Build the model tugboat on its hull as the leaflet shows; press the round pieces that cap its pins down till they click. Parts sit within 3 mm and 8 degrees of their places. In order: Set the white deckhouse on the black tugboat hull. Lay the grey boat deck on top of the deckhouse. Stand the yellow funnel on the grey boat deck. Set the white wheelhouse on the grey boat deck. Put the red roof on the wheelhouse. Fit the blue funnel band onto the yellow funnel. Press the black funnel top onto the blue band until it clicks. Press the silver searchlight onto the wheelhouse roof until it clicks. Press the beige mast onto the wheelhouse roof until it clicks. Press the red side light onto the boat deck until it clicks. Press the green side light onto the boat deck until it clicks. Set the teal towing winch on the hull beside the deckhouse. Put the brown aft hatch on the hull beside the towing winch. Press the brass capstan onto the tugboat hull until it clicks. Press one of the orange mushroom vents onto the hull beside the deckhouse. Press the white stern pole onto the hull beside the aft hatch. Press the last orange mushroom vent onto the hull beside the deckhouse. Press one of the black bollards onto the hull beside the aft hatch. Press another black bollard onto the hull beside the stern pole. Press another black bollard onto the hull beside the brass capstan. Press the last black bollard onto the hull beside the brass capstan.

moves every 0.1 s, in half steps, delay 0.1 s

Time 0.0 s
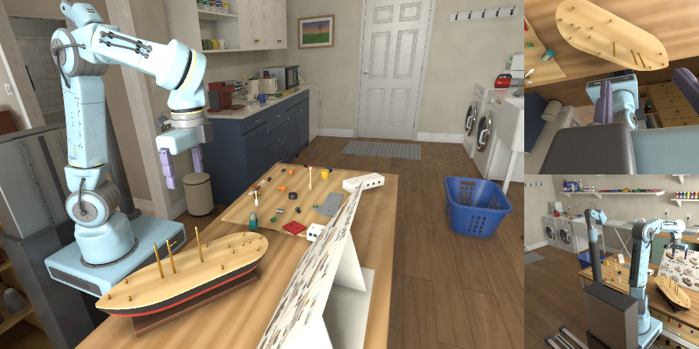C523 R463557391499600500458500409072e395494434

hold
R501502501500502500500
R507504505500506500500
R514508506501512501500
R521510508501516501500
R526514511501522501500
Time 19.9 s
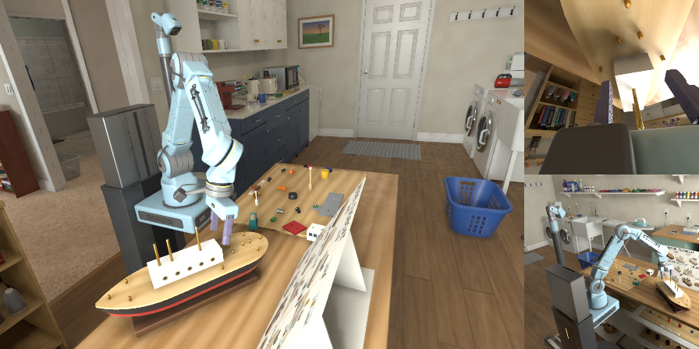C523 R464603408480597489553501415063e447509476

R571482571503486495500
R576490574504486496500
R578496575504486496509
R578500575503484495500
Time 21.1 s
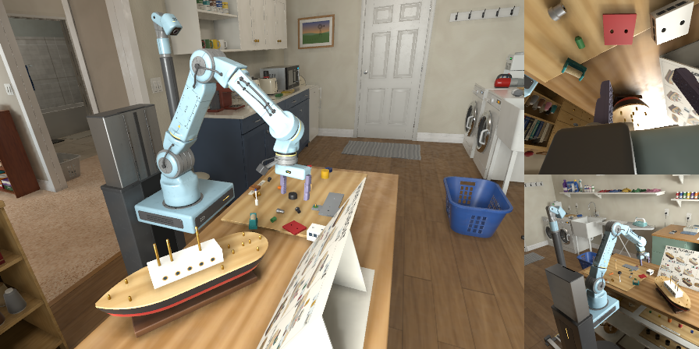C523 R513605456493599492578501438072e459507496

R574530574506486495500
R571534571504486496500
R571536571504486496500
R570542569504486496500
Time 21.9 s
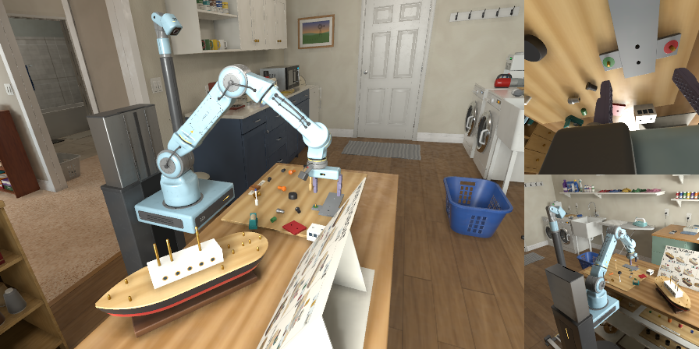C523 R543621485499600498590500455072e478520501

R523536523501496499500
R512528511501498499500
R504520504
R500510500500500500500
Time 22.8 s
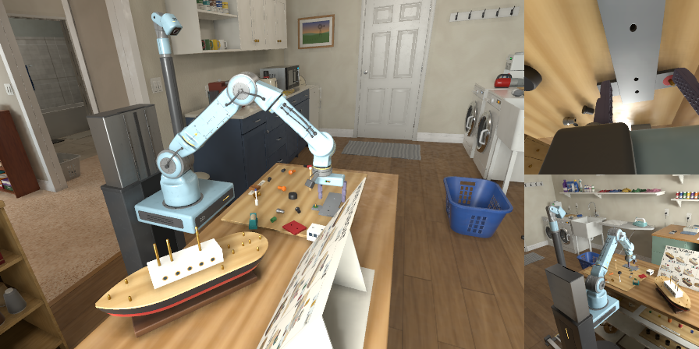C523 R547629490500600499591500458072e485527502

R503516497
R504526499
R504528499
R504522499
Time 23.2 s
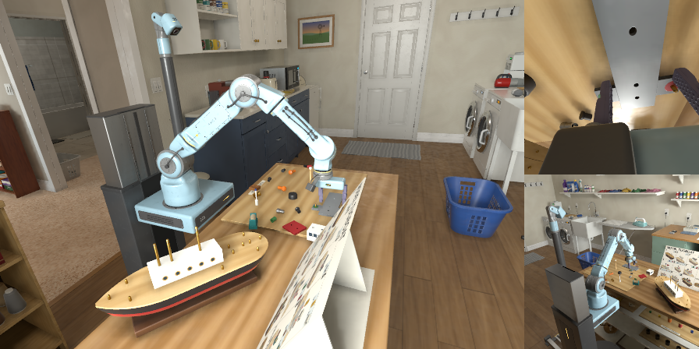C523 R548633489500600499591500458072e486529501

R503516497
R501508499
hold
hold
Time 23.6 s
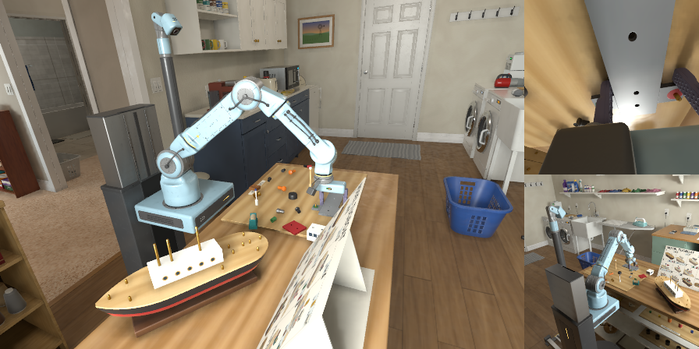C523 R549636489500600499591500458072e488531501

R500500500500500500460
R500500500500500500460
R500500500500500500460
R500500500500500500460
R500500500500500500490
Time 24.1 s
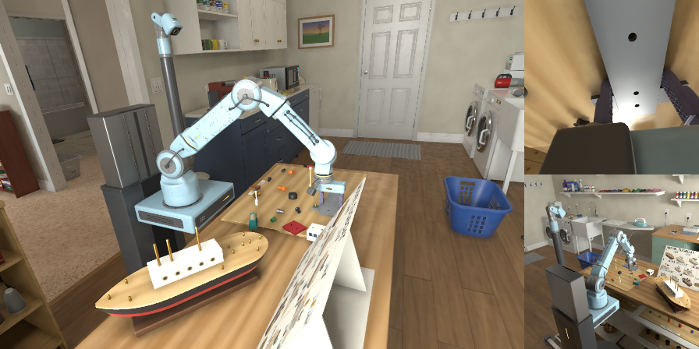C523 R549636489500600499591500458057e488531501

R500500500500500500490
R500500500500500500490
hold
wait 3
R500490500
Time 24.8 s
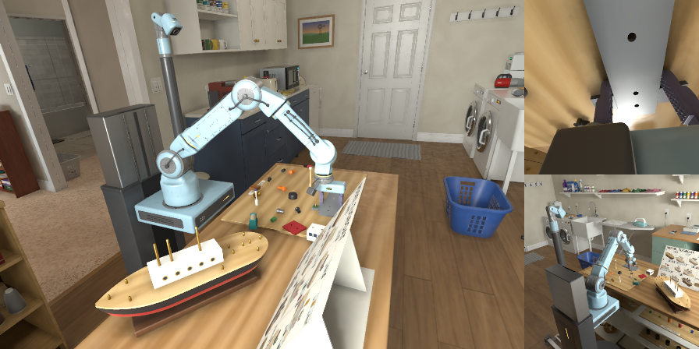C523 R549636489500600499591500458057e488531501

R499480499
R491466490500502500500
R481458482e474470501
R466448471500504500500
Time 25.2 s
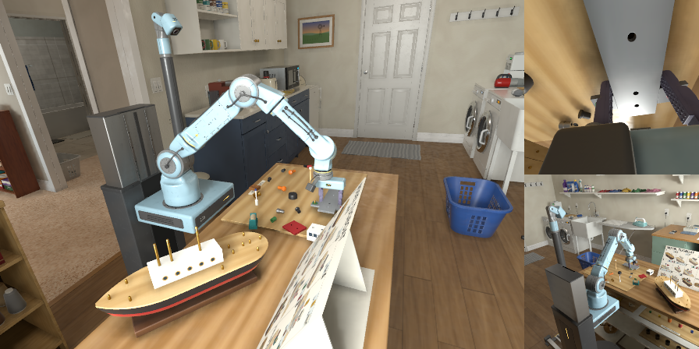C523 R547630487500600499590500457057e484527501

R457442463500508500500
R446440451500510500500
R438440443500510500500
R434440438500510500500
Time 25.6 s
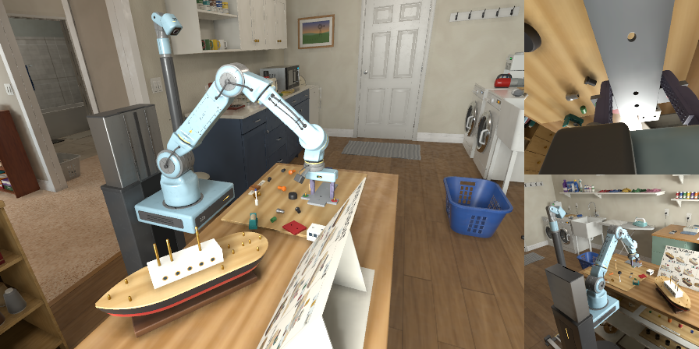C523 R537618479500600499588499452057e476519499

R433444437501512501500
R431448438501512501500
R429450435500512500500
R429452435500510500500
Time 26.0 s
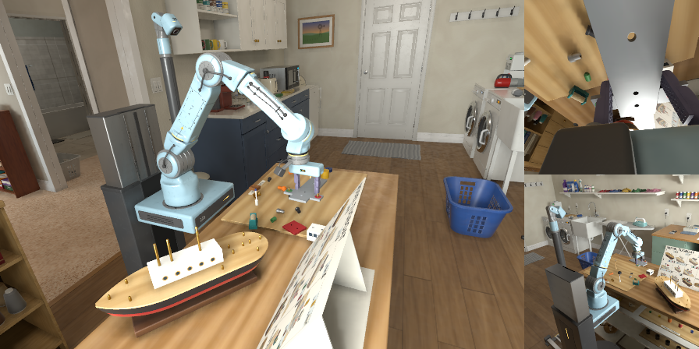C523 R522606465500600500583500444057e463510495

R427456433500510500500
R426458432500512500500
R423460432500514500500
R426464432499512501500
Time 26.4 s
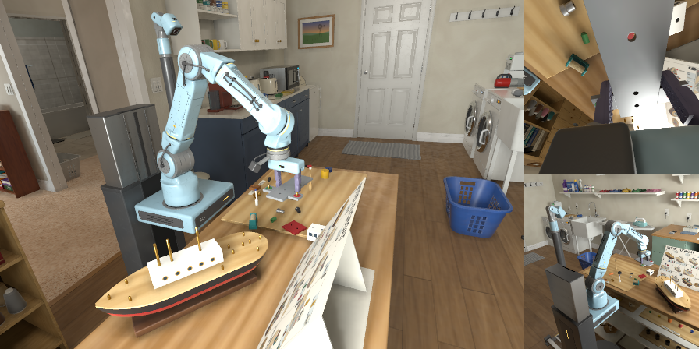C523 R506597451501600500578499437057e450504493

R426466432499512501500
R425468430500512500500
R422470430500512500500
R422472430500514500500
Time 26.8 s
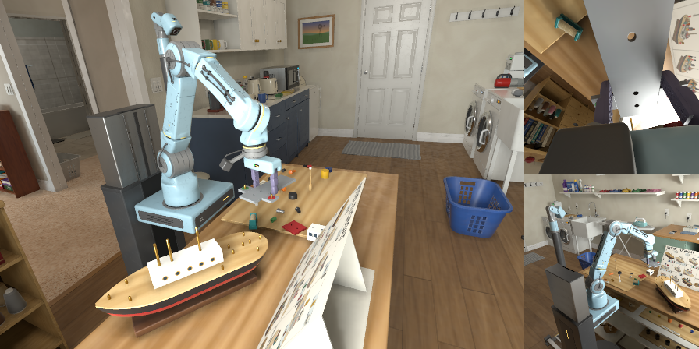C523 R489590436501600500572499430057e441501490

R422476430500514500500
R422480427500512500500
R422482427500512500500
R421486429500512500500
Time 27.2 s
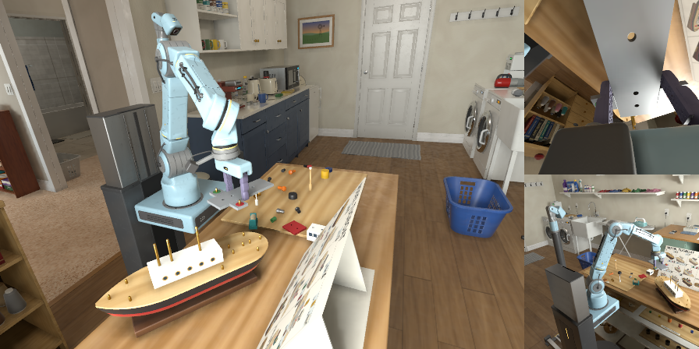C523 R472584421501600500565499424057e435500487

R421490429500514500500e490510471
R422494427499514501500
R423500429499512501500
R430506436499510499500
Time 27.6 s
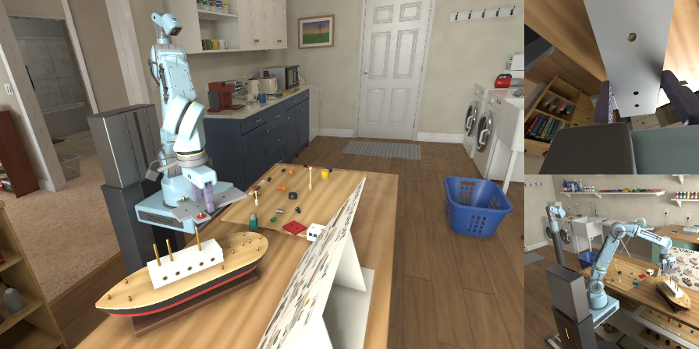C523 R455583405501600500557499418057e432503480

R438512445499510499500
R453518459500508500500
R468524470500506500500
R483522483
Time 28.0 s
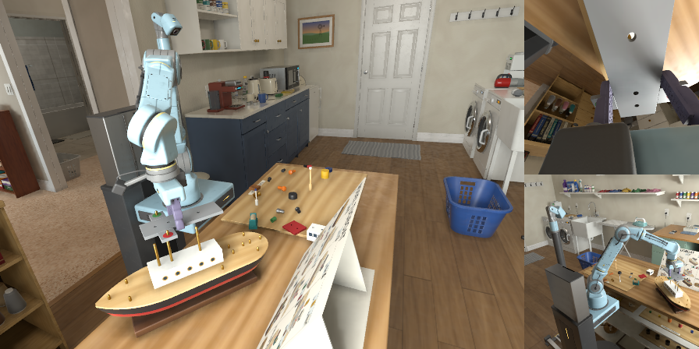C523 R442586394501600500551499414057e429506471

R495518494
R500510500
hold
hold
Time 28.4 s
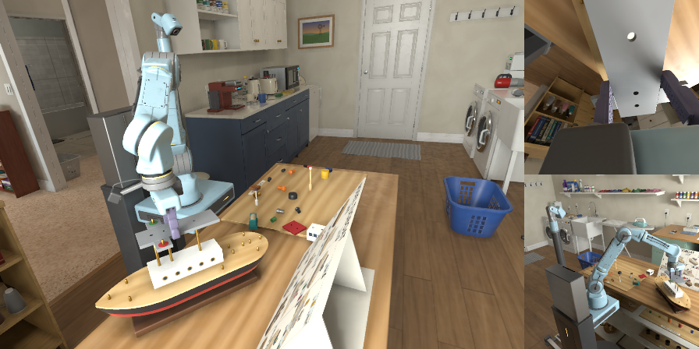C523 R441589393501600499550499414057e429508469

hold
R501508504501500501500
R501514507
R501514504501502501500
R500508500
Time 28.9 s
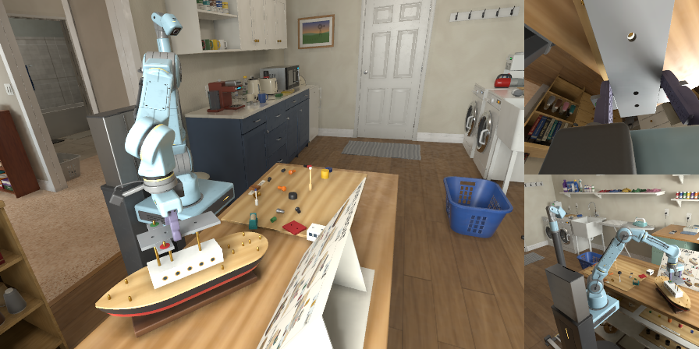C523 R441591394501600500550500414057e430508468

R500508500500500500500
R500508500
R500512500
R500514500
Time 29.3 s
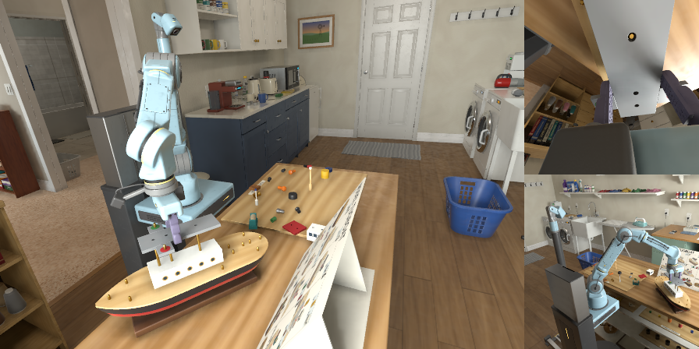C523 R441593394500600500550500413057e430508468

R500514500
R500512500
hold
R500502500
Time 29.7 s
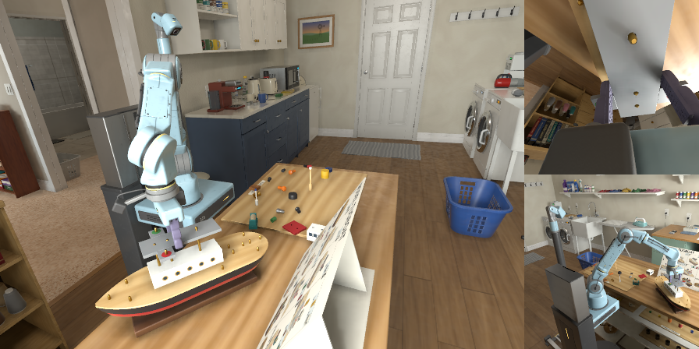C523 R441596394500600500550500413057e430509467

hold
hold
R500508500
R500516500
R501530499
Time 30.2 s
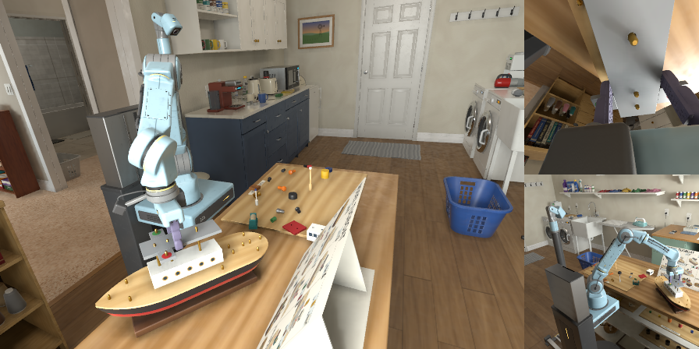C523 R441597394500600500550500413057e430509466

R500538500
R500542500
R500536500
R500528500
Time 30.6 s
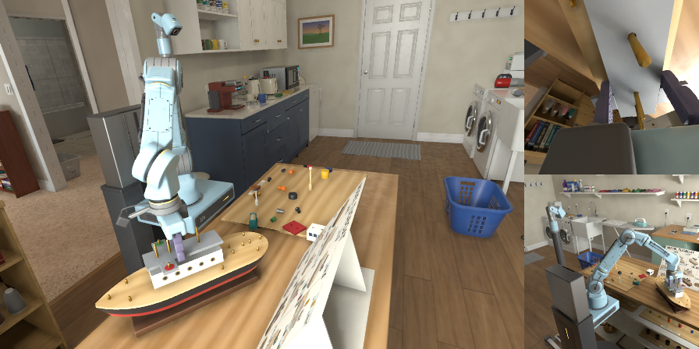C523 R441605394500600500550500413057e431511464

R500518500
R500508500
hold
hold
R500502500500500500510
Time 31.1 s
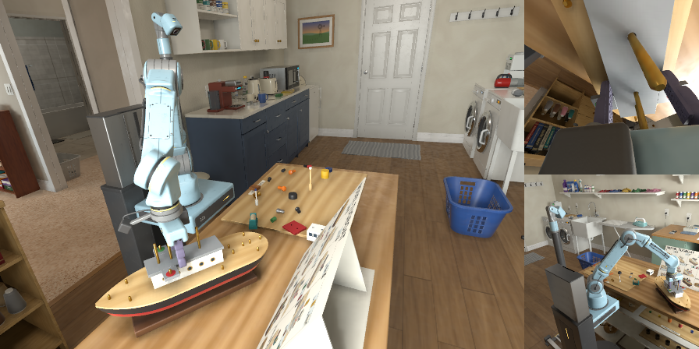C523 R441608394500600500550500413057e432513462

hold
hold
hold
R500494500
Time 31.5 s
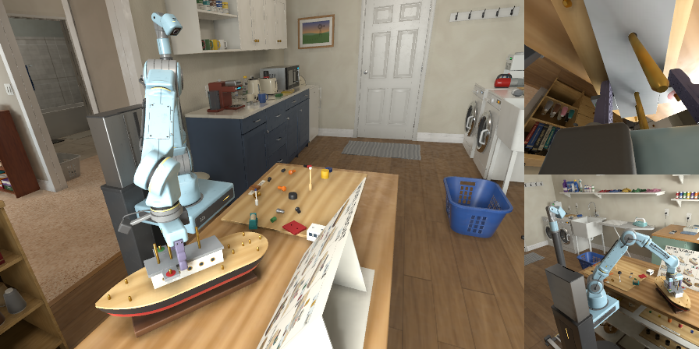C523 R441608394500600500550500413067e432513462

R500486503
R500470503
R499454501
R502438506
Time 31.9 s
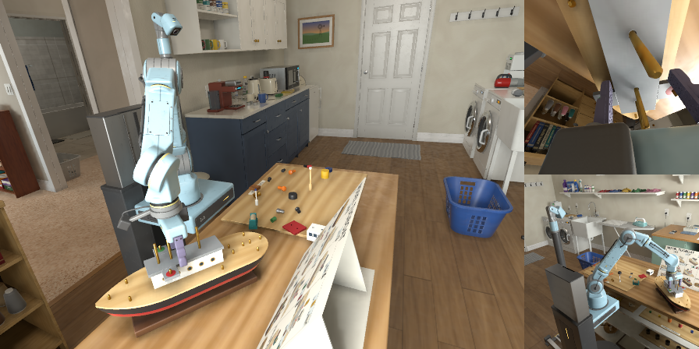C523 R441605394500600500550500413067e431511464

R510428515
R525434537
R546450564
R560466583501502501500
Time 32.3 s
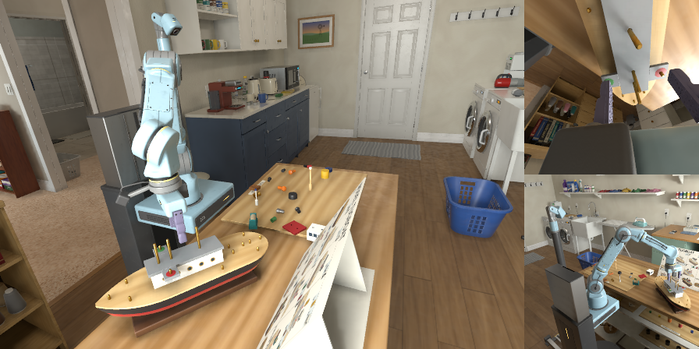C523 R444591398501600500550500413067e430506471

R566474589
R564480590500504500500
R564484590
R566488589500502500500
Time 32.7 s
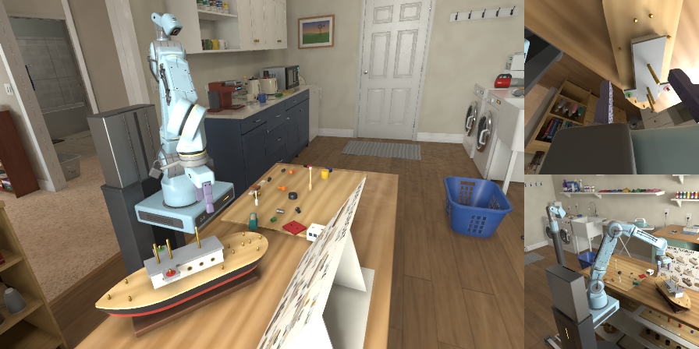C523 R457585417500600500548500412067e430499486

R567490590
R567492593501502499486
R565494592501504499500
R567496593
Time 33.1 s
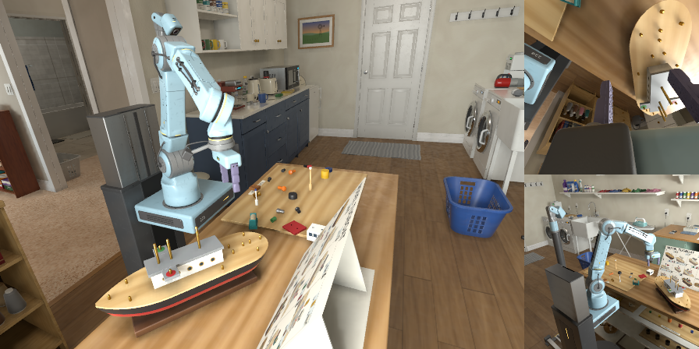C523 R472582436500600500547499412065e430496497

R565498592501502501500
R565500592500504500500
R567502593
R565504592501502499500
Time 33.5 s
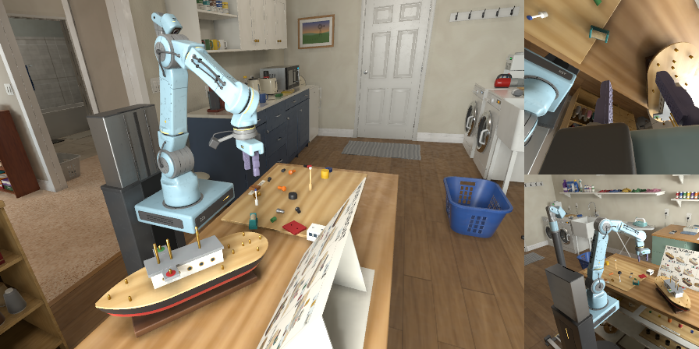C523 R486582456500600499544500410053e430495504

R565506592503502500500
R565510592
R565512592500504500500
R565514592
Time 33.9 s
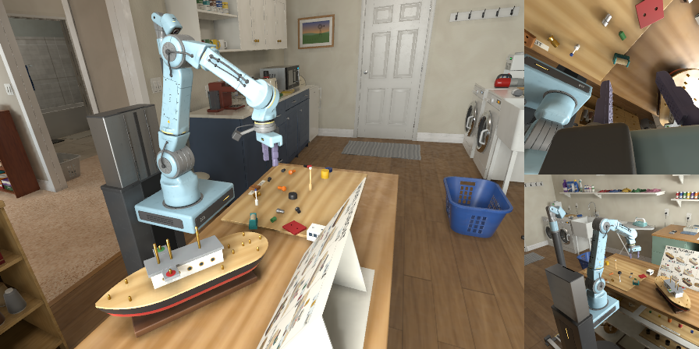C523 R501583476500600500543500410053e435495508

R565514592
R566516589501502499500
R564520590501504499500e552518523
R565524592
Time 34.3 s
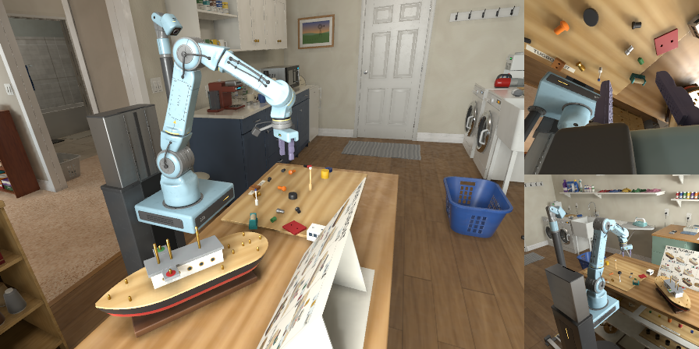C523 R515586496500600500541500409053e444498511

R564526590500502500500
R563528586
R564532587501502499500
R563536589501504499500
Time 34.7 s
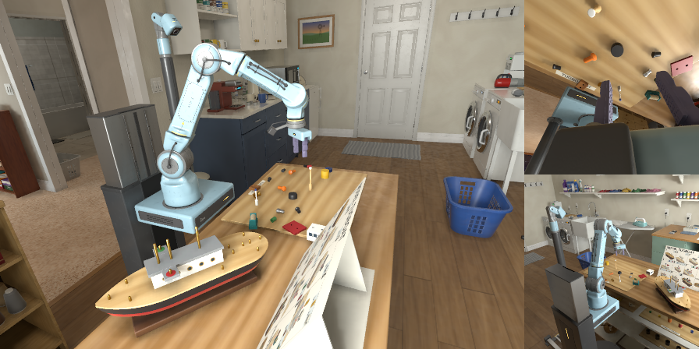C523 R529592515500600499540500408053e457503516

R560538586
R562542584500502500500
R560546583500502500500
R558552580500504500500
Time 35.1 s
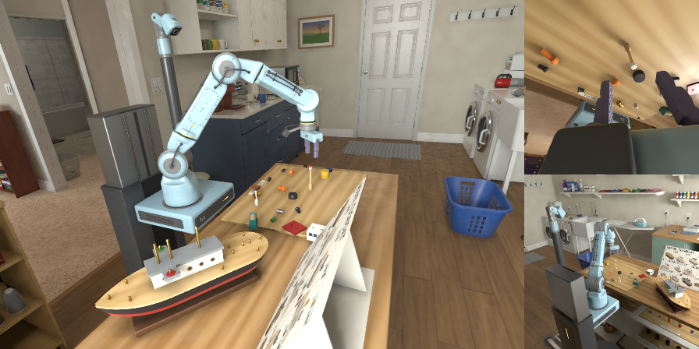C523 R543600534500600500538500407053e471512524

R556556578
R551560570501502499500
R543558561
R534554547
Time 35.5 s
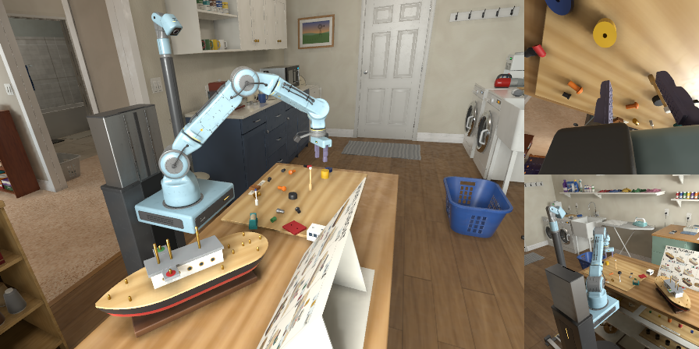C523 R555612551500600500536500407053e484525533

R525550534500502500500
R514538519
R508528509
R501516501
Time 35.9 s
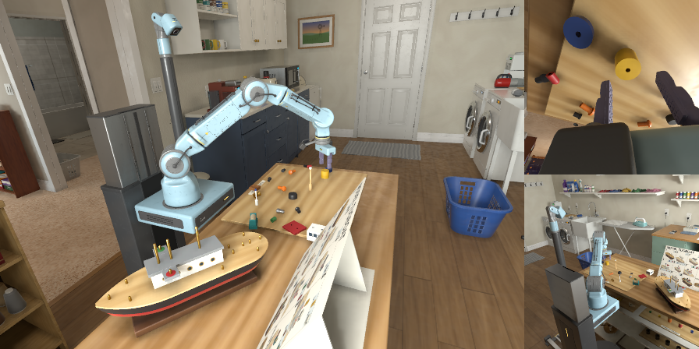C523 R561623559499600500535500406053e491535538

hold
R500500500
hold
hold
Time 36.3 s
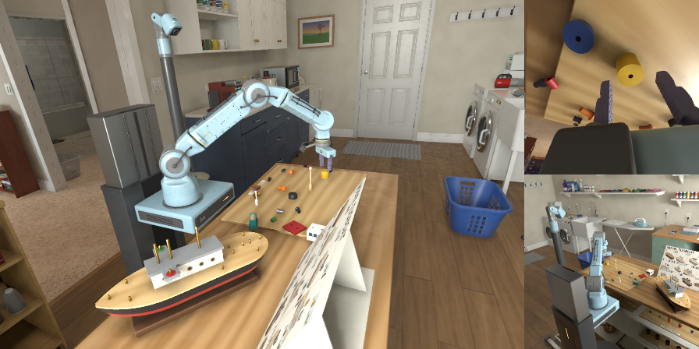C523 R561625559500600500535500406053e492536539

R500508497
R502518493
R502530493501500501500
R500534494
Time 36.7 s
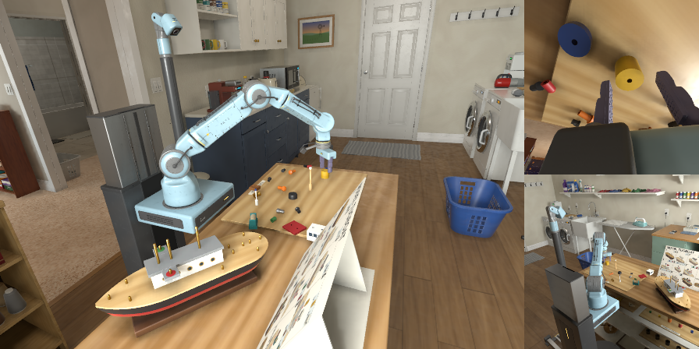C523 R562628558500600500535500406053e493537538

R502528496
R502518496
R500510497
hold
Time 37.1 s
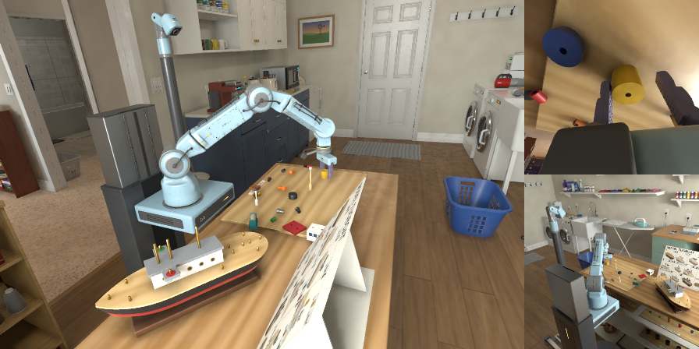C523 R562633557499600500535501406053e495540538

hold
R500500500500500500460
R500500500500500500460
R500500500500500500460
R500500500500500500460
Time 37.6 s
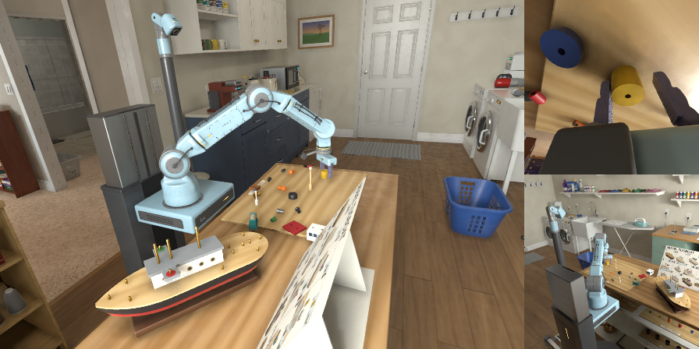C523 R562633557499600500535501406044e495540538

R500500500500500500467
hold
hold
hold
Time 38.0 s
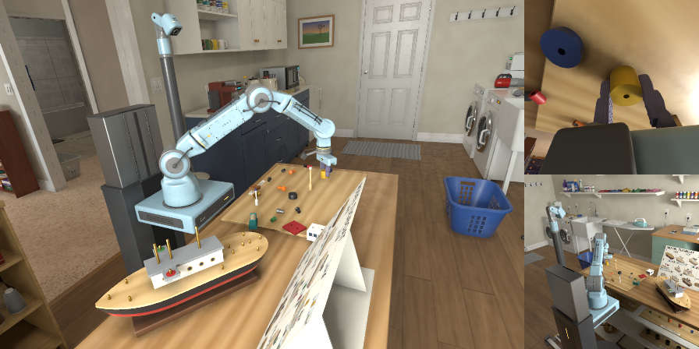C523 R562633557499600500535501406032e495540538

R500490500
R499478499
R494464490500502500500
R487456479500504500500
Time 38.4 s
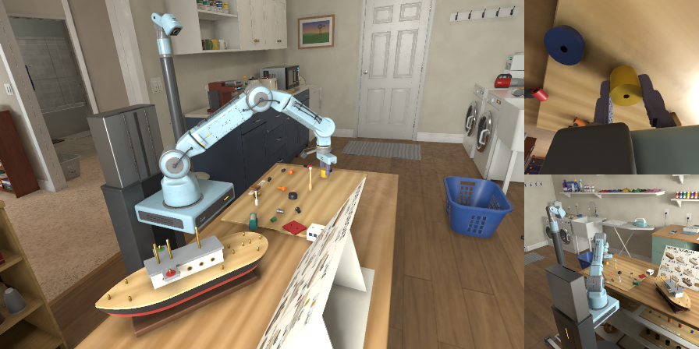C523 R562631557499600500535501406032e494539537

R479444465500508500500
R473436454500510500500
R465430443500512500500
R457428434500516500500
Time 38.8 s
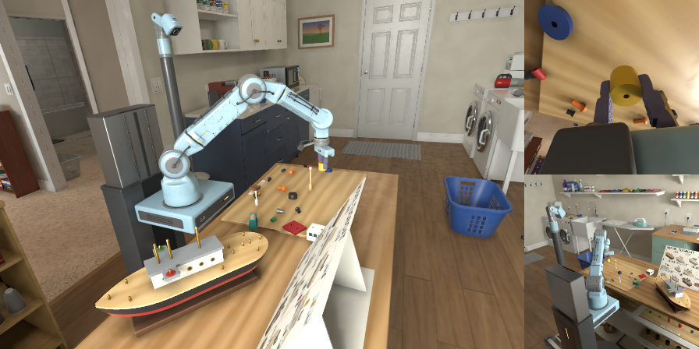C523 R558620550500600501530501405032e488529533

R455432428500518500500
R455436425499518501500
R452440422499516501500
R451444421500518500500
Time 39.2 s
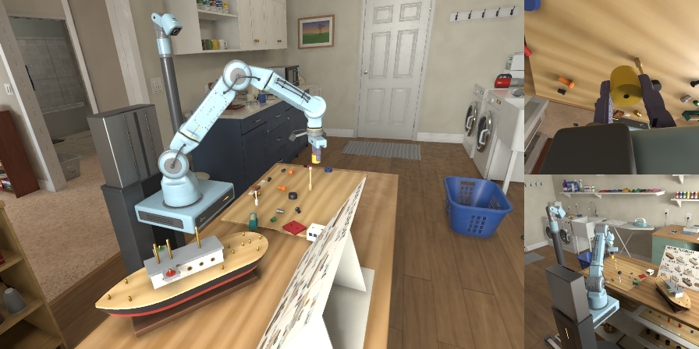C523 R548605535500600500517500401032e476516526

R450448419500518500500
R448450418500518500500
R447454416500520500500
R447456413500520500500
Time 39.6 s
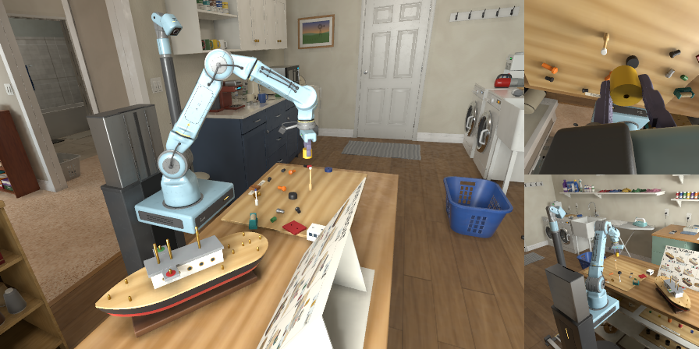C523 R537593517500600500504500400032e463506519

R447460413500520503500
R446462412500520503500
R444466410500520500500
R443468409500520500500
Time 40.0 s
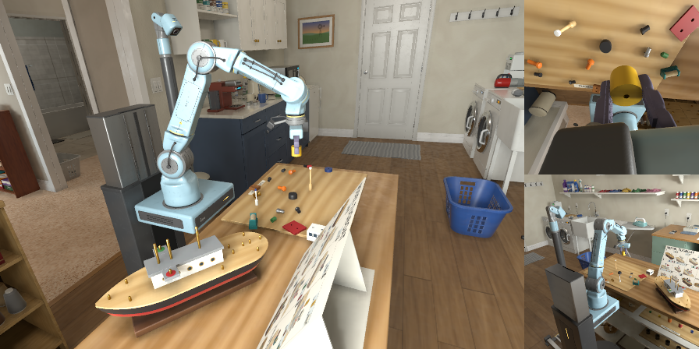C523 R525584499500600501488501401032e451501513

R443472409500520500500
R446474409499522501500
R444478410499522501500
R443480409500522500500
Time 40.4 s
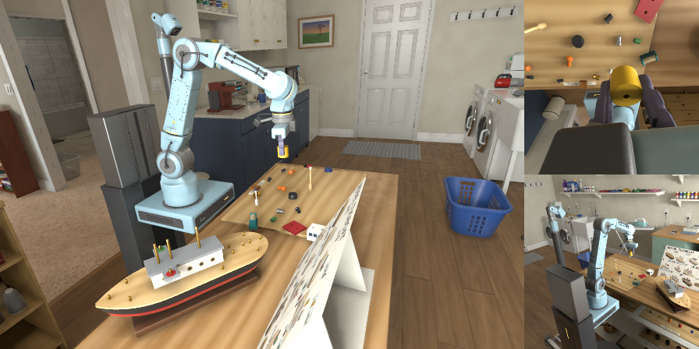C523 R512578479500600501472501404032e442497510

R442484407500522500500
R443486406500520500500
R443490406500520500500
R442492407500522500500
